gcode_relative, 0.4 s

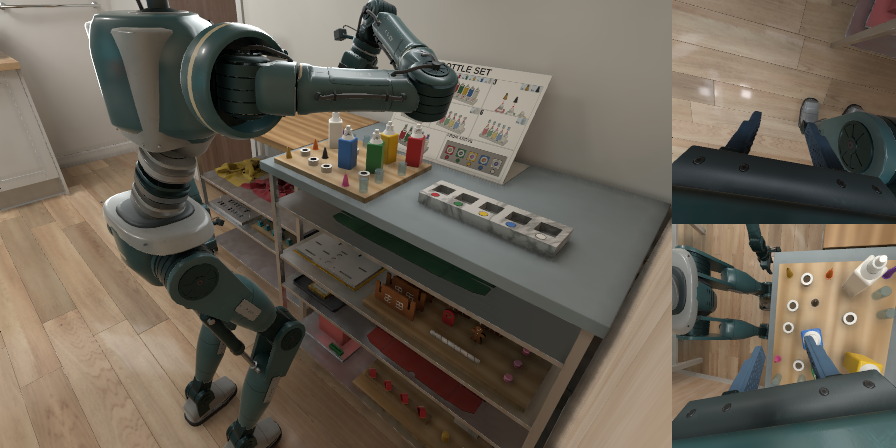R 394 -121 1065, -22 31 -92, 95 30 -13, 55. L 143 290 462, -1 -1 -100, -1 -100 1, 61. Base. Camera -311 -790 1309, 61 59 -53, 70 -71 1

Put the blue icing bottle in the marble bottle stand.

T1 G91 G1 X20.8 Y9.7 Z3.2 A-11.8 B-7.2 C0.1 S55.5
